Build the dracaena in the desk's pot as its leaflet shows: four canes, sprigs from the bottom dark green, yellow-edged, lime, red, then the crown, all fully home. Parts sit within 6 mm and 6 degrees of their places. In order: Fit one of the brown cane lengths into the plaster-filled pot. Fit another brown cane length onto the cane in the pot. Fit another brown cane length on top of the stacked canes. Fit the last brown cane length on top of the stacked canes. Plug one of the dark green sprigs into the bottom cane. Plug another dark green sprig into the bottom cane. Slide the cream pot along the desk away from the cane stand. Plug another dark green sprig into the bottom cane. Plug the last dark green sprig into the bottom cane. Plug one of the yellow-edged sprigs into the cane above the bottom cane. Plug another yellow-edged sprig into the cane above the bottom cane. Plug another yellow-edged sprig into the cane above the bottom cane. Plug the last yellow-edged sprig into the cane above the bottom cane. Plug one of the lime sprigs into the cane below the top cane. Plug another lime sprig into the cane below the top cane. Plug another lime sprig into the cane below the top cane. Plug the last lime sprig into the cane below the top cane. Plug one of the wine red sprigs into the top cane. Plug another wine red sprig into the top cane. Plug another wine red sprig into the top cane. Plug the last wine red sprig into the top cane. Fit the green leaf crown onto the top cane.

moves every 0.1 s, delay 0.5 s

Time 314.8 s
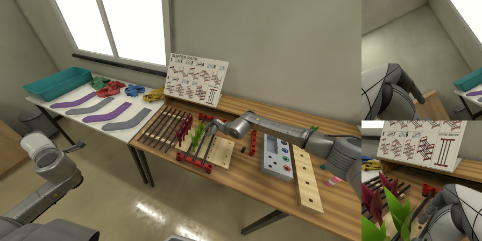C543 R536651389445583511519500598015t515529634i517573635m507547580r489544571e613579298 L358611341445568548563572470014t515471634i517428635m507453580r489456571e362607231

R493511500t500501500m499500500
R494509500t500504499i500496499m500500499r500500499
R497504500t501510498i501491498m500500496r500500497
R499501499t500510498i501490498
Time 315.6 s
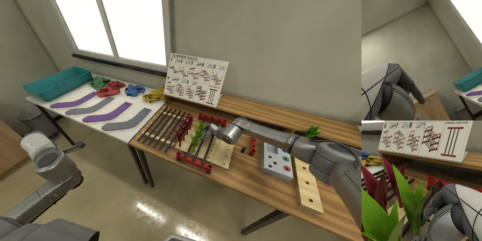C543 R530661390445583512520499598008t516533634i517568635m507547580r489544571e607587299 L358611341445568548563572470014t515471634i517428635m507453580r489456571e362607231

R500498499t500506498i501494498m500500497r500501497
R500494498t500507498m500500497r500501497
R501489498t500506498m500500497r500501497
R501485499t500506499m500501497r500501498
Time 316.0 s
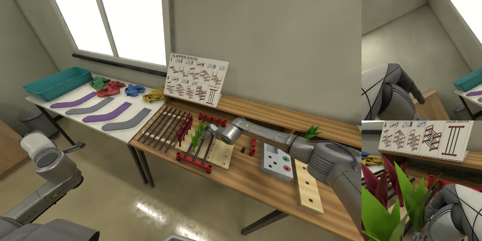C543 R530661390445583512520499598000t517539632i517563634m507547575r489544567e606587299 L358611341445568548563572470014t515471634i517428635m507453580r489456571e362607231

R500484500t500506499
R502484501t500506498m500501498r500501499
R505484502500500501500t500507498i501494498m500501499
R506481503500501502500t500507498i501493498
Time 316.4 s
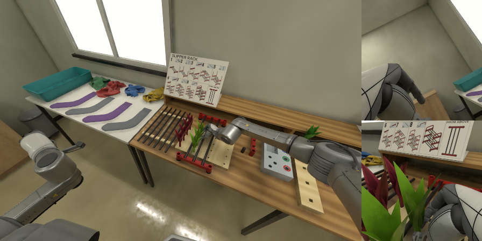C543 R529661390445583512520499598000t517539633i517562634m507547571r489545563e606587299 L358611341445568548563572470014t515471634i517428635m507453580r489456571e362607231

R507477505501501503500t500506498
R508469506501501504500t500506498
R509462505501501505500t500507498
R508454504501501506500t500507498
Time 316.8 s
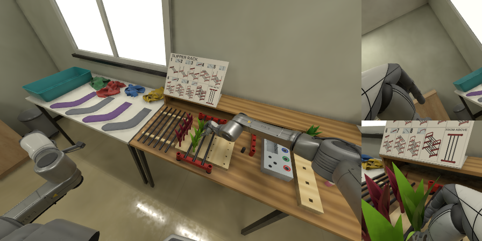C543 R530655390445583512520499598000t517539633i517562634m507548568r489546561e608584300 L358611341445568548563572470014t515471634i517428635m507453580r489456571e362607231

R506449502500500508500t500507498
R503447498500499509500t500507498
R499446495500499510500t500507498
R497446493500499511500t500507498
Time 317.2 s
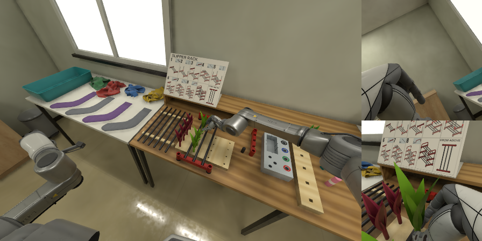C543 R533645393442581513522499598000t517539633i517562634m507549568r489546560e612578299 L358611341445568548563572470014t515471634i517428635m507453580r489456571e362607231

R497447491499499512500t500507498
R497447491499499512500t500507498
R497447491499499512500t500507498i501493498
R498447491499499512500t500507498
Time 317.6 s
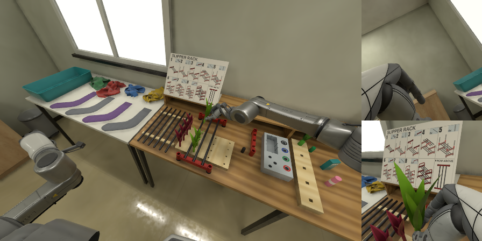C543 R535624394434574514522501597000t517540633i517562634m507549568r489546560e618569298 L358611341445568548563572470014t515471634i517428635m507453580r489456571e362607231

R500447492499500511500t500507498
R501447493499500511500t500507498i501492498
R501447493499500510500t500507498e505486496
R501448493499500509500t500507498
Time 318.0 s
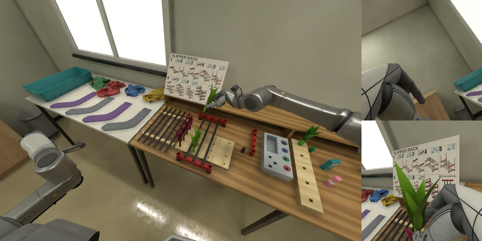C543 R533600391423562513521505598000t517540633i517562634m507549568r489546560e623562294 L358611341445568548563572470014t515471634i517428635m507453580r489456571e362607231

R501450493499500508500t500508497
R501457493499500507500t500509497i501492497
R500464494499499506500t500509497
R500474495500499504500t500508497
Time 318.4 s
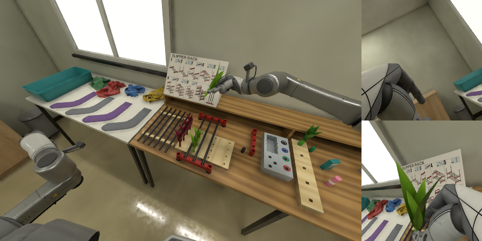C543 R532577389414549512520510597000t517540633i517562634m507549568r489546560e626557292 L358611341445568548563572470014t515471634i517428635m507453580r489456571e362607231

R500483496t500508498
R501491497500500501500t500508498
Rt500508498
Rt500508497
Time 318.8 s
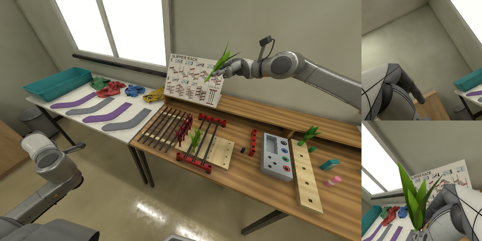C543 R532557386409539512519514597000t517540633i517562635m507549568r489546560e628551290 L358612341445568548563572470014t515471634i517428635m507453580r489456571e362607231

Rt500509497
Rt500509497
Rt500508497 B501496497
Rt500508497 B504490490
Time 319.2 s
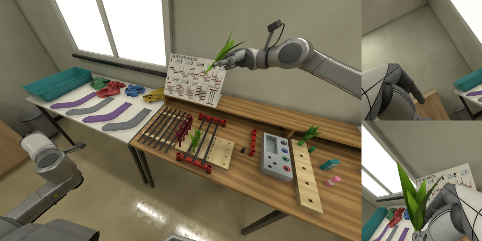C543 R531549385407536511517515597000t517540633i517561634m507549568r489546560e628549290 L358612341445568548563572470014t515471634i517428635m507453580r489456571e362607231

Rt499508497i501491497 B507482483
Rt499508498 B509475476
Rt499508498 B511468470
Rt499509497 B514461464
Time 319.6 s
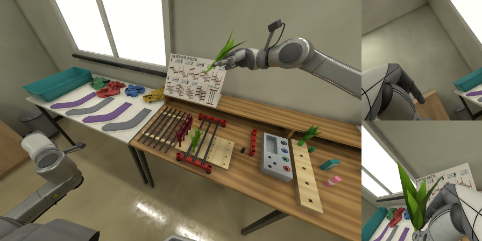C543 R531549385407536511517515597000t517540633i517562634m507549568r489546560e628549290 L358612341445568548563572470014t515471634i517428635m507453580r489456571e362607231

Rt499509497 B516455458
Rt499509497 B517450453
Rt499509497 B518445448
Rt499509497 B519440444
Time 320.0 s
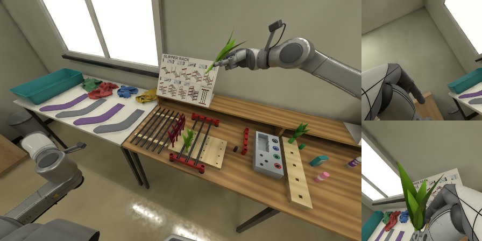C543 R532549385407536511518515597000t517540633i517561634m507549568r489546560e630549290 L359612341445568548563572470014t515471634i517428635m507453580r489456571e363608231

Rt499509497 B520437441
Rt499509497 B521434439
Rt499509497 B522433437
Rt499509497 B522431435
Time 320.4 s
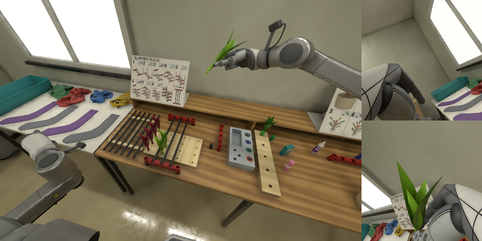C543 R532549385407536511517515597000t517540633i517561634m507549568r489546560e629549290 L359612341445568548563572470014t515471634i517428635m507453580r489456571e363607231

Rt499509497 B522432436
R500498497t499509497 B522432436
Rt499509497 B521433438
Rt499509497 B520435440
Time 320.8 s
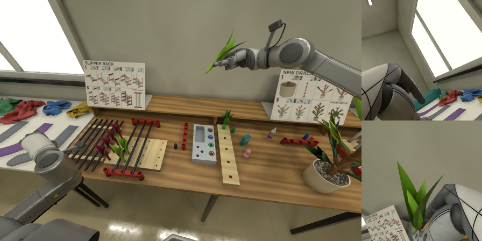C543 R532549385407536511517515597000t517540633i517561634m507549568r489546560e629549289 L359611341445568548563572470014t515471634i517428635m507453580r489456571e362607231

Rt499509497 B519439443
Rt499509497 B519444446
Rt499509497 B518448451
Rt499509497 B516454456
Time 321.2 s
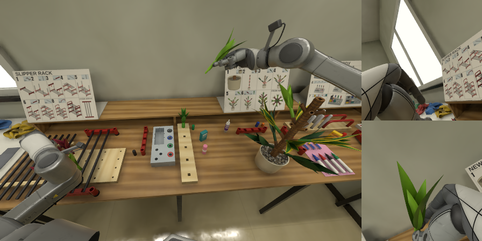C543 R531549385407536511517515597000t517540633i517561634m507549568r489546560e628549289 L358611340445568548563572470014t515471634i517428635m507453580r489456571e362607230

Rt499509497 B513459462
Rt499509497 B512465467
Rt499509497 B510472474
Rt499509497 B507480481
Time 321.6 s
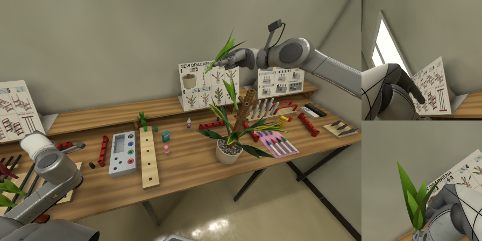C543 R531549385407535511517515597000t517540633i517561634m507549568r489546560e628549290 L358611340445568548563572470014t515471634i517428635m507453580r489456571e361607231

Rt499509497 B504487488
Rt499509497
Rt499509497
Rt499509497
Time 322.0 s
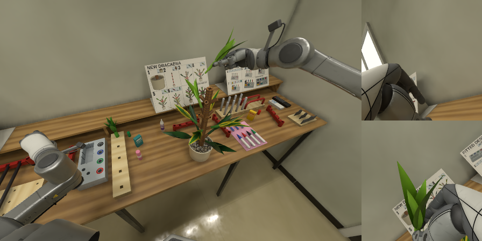C543 R531549385407535511517515597000t517540633i517561634m507549568r489546560e628549290 L358611340445568548563572470014t515471634i517428635m507453580r489456571e361607231

Rt499509497
Rt499509497
Rt499509497
Rt499509497
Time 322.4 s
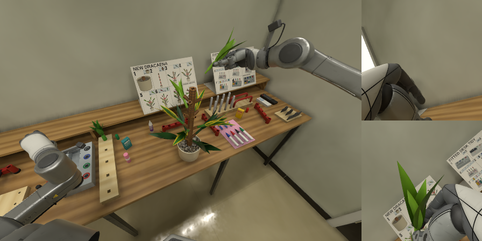C543 R531549385407535511517515597000t517540633i517561634m507549568r489546560e627549290 L358611341445568548563572470014t515471634i517428635m507453580r489456571e361607231

Rt499509497
Rt499509497
Rt499509497
Rt499509497
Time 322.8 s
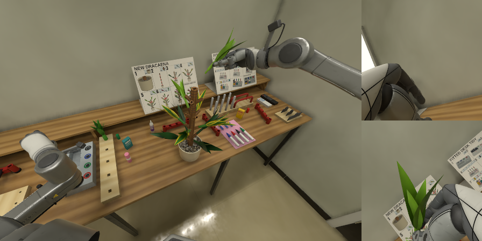C543 R531549385407536511517515597000t517540633i517561634m507549568r489546560e628549290 L358612341445568548563572470014t515471634i517428635m507453580r489456571e362607231

R501503498500499501500t499509497
R501507497499498501500t499509497
R502514497498497502500t499509497
R502520496497496503500t499509497
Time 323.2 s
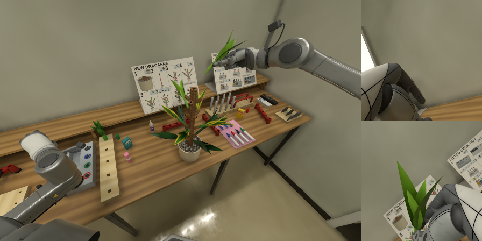C543 R531549385407536511517515597000t517540633i517561634m507549568r489546560e628549290 L358612341445568548563572470014t515471634i517428635m507453580r489456571e362607231

R502528495496494504500t499509497
R502534494496493505500t499509497
R504541494495492506500t499509497
R503545493494492506500t499509497
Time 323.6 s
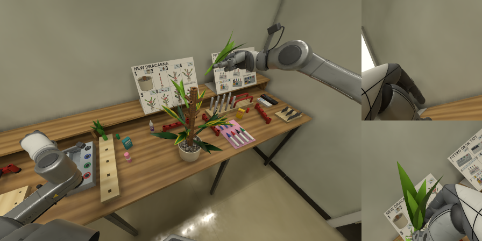C543 R531551384407535509515517597000t517540633i517561634m507549568r489546560e628551290 L358612341445568548563572470014t515471634i517428635m507453580r489456571e362607231

R502542492495492506500t498509497
R501537492496492506500t498509497
R499530493496493505500t498509497
R496523494496495504500t498509497
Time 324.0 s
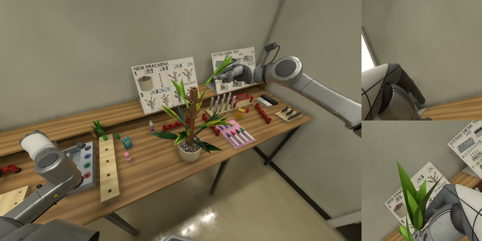C543 R532564382404529498505523597000t517540633i517561634m507549568r489546560e627563289 L358612341445568548563572470014t515471634i517428635m507453580r489456571e362607231

R495514495498496503500t498509497
R495506496499497502500t498509497
R497502498t498509497
Rt498509497
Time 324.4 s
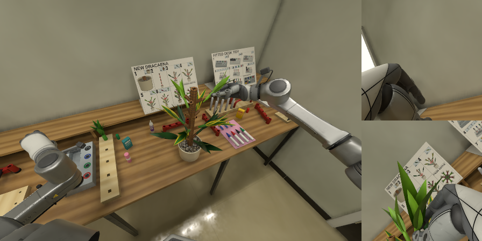C543 R533581379403520485492530595000t517540633i517561634m507549568r489546560e623582287 L358611341445568548563572470014t515471634i517428635m507453580r489456571e362607231

Rt498509497
Rt498509497
Rt498509497
R500500498t498509497
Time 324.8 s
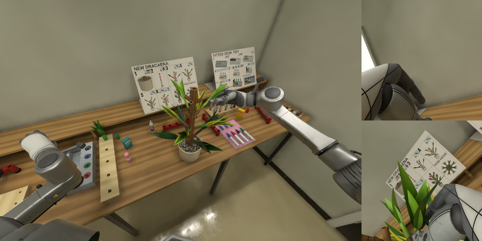C543 R530587377404516479485533593000t517540633i517561634m507549568r489546560e620589287 L358612341445568548563572470014t515471634i517428635m507453580r489456571e362607231

R498502497t498509497
R497503497t498509497
R497503497500499500500t498509497
R497504497t498509497
R496504496t498509497
R495504496t498509497
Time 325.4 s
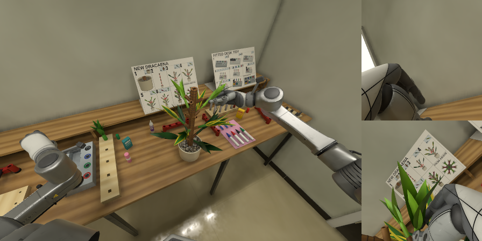C543 R530587377404516479485533593000t517540633i517561634m507549568r489546560e619589287 L358612341445568548563572470014t515471634i517428635m507453580r489456571e362607231

R495504496t498509497
R495504495t498509497
R495504495t498509497
R497503497t498509497
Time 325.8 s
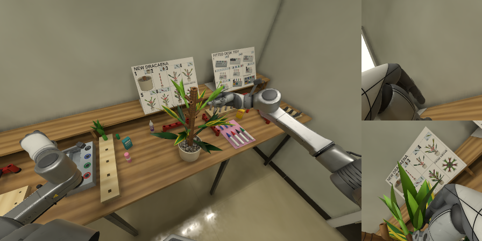C543 R528589377404516478484533593000t517540633i517561634m507549568r489546560e619590287 L358612341445568548563572470014t515471634i517428635m507453580r489456571e362607231

Rt498509497
Rt498509497
Rt498509497
Rt498509497
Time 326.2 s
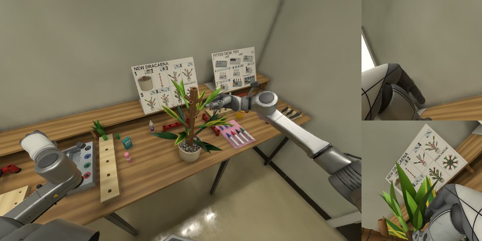C543 R526591375404516478484533593000t517540633i517561634m507549568r489546560e618592287 L358612341445568548563572470014t515471634i517428635m507453580r489456571e362607231

Rt498509497
Rt498507498i501493498
Rt499503499i500497499
Rt500499500i500501500
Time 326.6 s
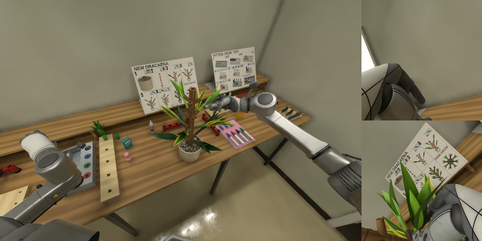C543 R525592375404516478484533593000t517540633i517561634m507549568r489546560e618592287 L358612341445568548563572470014t515471634i517428635m507453580r489456571e362607231

hold
Rt500499500
Rt500499500i500501500
Rt500497500i500503500
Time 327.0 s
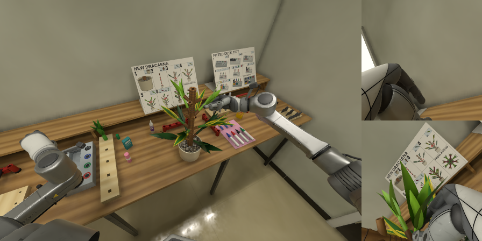C543 R525592375404516478484533593000t517540633i517562635m507549568r489546560e618592287 L358612341445568548563572470014t515471634i517428635m507453580r489456571e362607231

Rt499493500i499508500m500500502r500499503
Rt499493500m500501504r500499506
Rt499494501i499505501m500499505r500499506
R502499499m500498508r500499506
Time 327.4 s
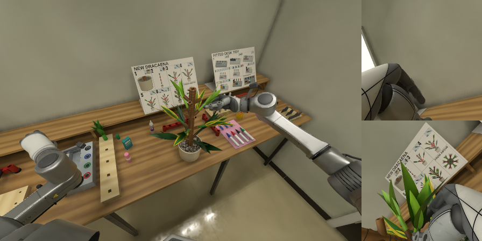C543 R525592375404516478484533593001t517538634i517563635m507549568r489546560e618592287 L358612341445568548563572470014t515471634i517428635m507453580r489456571e362607231

R506499499r500499505
R511500500m499501504r500499504
R515500501m499500502
R517500501m500500502
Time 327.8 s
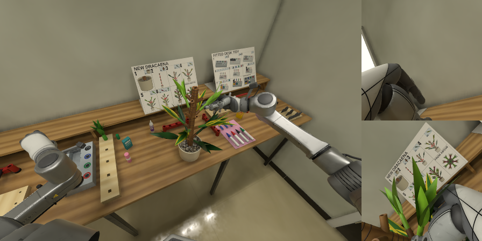C543 R525592375404516478484533593012t516532634i517571635m507549570r489545564e618592287 L358612341445568548563572470014t515471634i517428635m507453580r489456571e362607231

R518499501500501499500m500500502
R520499501500501498500m500500502
R523497500500502496500e512487496
R528495499499503494500
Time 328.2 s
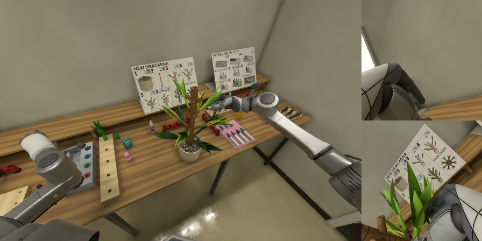C543 R528592376404516478485533593014t515529635i516572636m507548577r489544570e619592286 L358612341445568548563572470014t515471634i517428635m507453580r489456571e362607231

R535489495500505492500
R541485490501506490500
R539476484502505490500
R530467479503505491500
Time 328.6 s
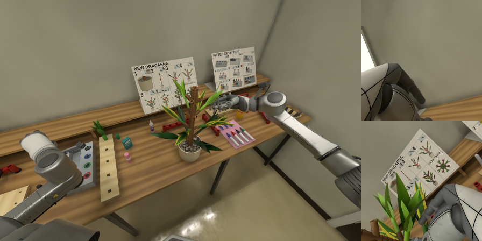C543 R536592377404518479486534593014t515529635i516572636m507547580r489544571e621591284 L358612341445568548563572470014t515471634i517428635m507453580r489456571e362607231

R511458479504504492500
R493452482506502493500
R477451492507500494500
R468454501507500495500e494465519
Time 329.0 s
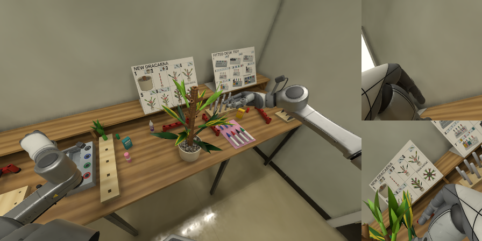C543 R552588374406530487498534594014t515529635i516572636m507547580r489544571e630581278 L358611341445568548563572470014t515471634i517428635m507453580r489456571e362607231

R464458508507500495500
R464462510507501495500
R469467510506502496500
R474472507505502497500
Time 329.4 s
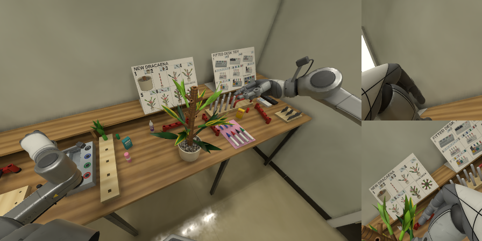C543 R554570367409542495507527596014t515529635i516572636m507547580r489544571e639566271 L358611341445568548563572470014t515471634i517428635m507453580r489456571e362607232

R482479504504501497500
R489486502502501498500
R495493500
R499497499
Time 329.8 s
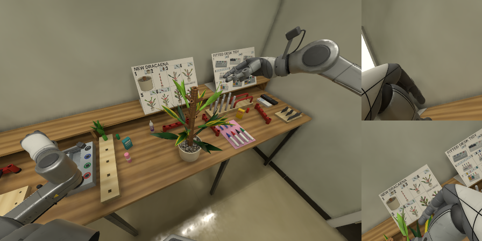C543 R539554371413548500509517598014t515529635i516572636m507547580r489544571e635552280 L358612341445568548563572470014t515471634i517428635m507453580r489456571e362608231

R501499498501500500500
hold
hold
B498504505
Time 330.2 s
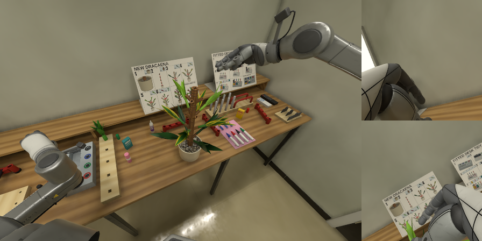C543 R532546374414552503511512599014t515529635i516572636m507547580r489544571e631544287 L358612341445568548563572470014t515471634i517428635m507453580r489456571e362607231

B495511514
B491520525
B487528535
B483536546
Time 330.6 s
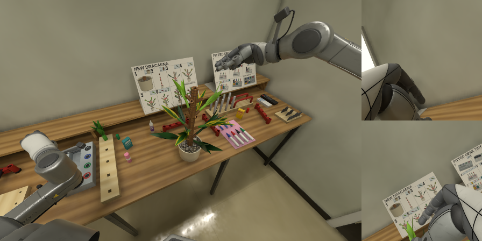C543 R532546374414552504511512599014t515529635i516572636m507547580r489544571e631543287 L358612341445568548563572470014t515471634i517428635m507453580r489456571e362607231

B480542555
B477548562
B474553568
B471557574
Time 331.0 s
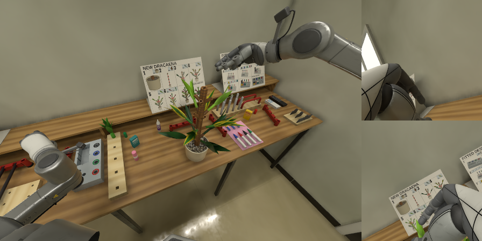C543 R532546373414551504511512599014t515529635i516572636m507547580r489544571e632543285 L358611341445568548562572470014t515471634i517428635m507453580r489456571e362607233

B470559578
B469561580
B469561580
B469560579
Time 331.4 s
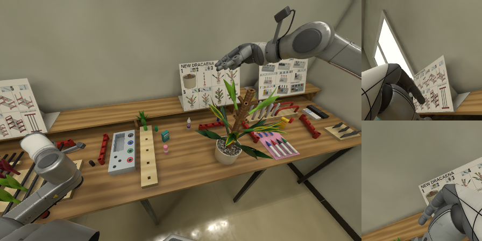C543 R532546373414551504511512599014t515529635i516572636m507547580r489544571e635543283 L358611340445568548563572470014t515471634i517428635m507453580r489456571e365607234

B470558576
B472556572
B475551566
B478545559
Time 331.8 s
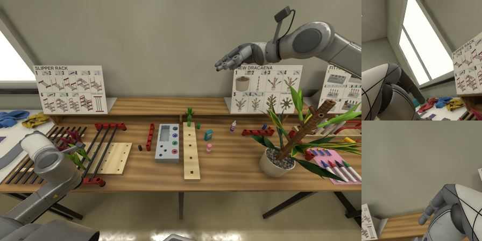C543 R532546373414552504511512599014t515529635i516572636m507547580r489544571e637543283 L358612340445568548563572470014t515471634i517428635m507453580r489456571e366607235

B481539551
B485532542
B489524531
B493516521
